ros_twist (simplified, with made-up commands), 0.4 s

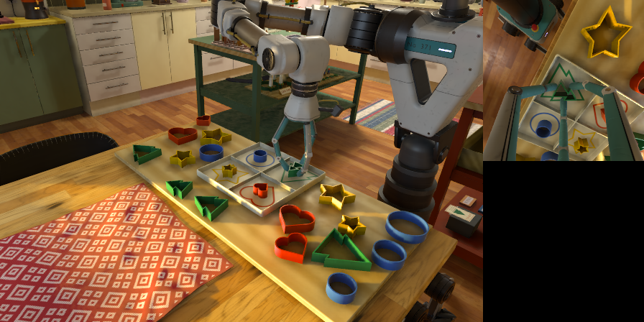R 371 -135 38, 0 0 -100, 99 13 0, 30, tips 0 -21 199, 19 10 199, -18 11 199. Base. Camera 946 400 503, -52 -70 -50, -80 59 1

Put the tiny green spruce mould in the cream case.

twist: {linear: {x: -0.001, y: 0.000, z: -0.008}, angular: {x: -0.01, y: -0.02, z: 0.00}}
gripper: {position: 0.015}
thumb: {thumb_x: 0.000, thumb_y: 0.000, thumb_z: 0.000}
index: {index_x: -0.001, index_y: 0.003, index_z: 0.002}
middle: {middle_x: 0.000, middle_y: 0.000, middle_z: 0.000}
cmd_vel: {linear: {x: 0.000, y: 0.000}, angular: {z: 0.000}}
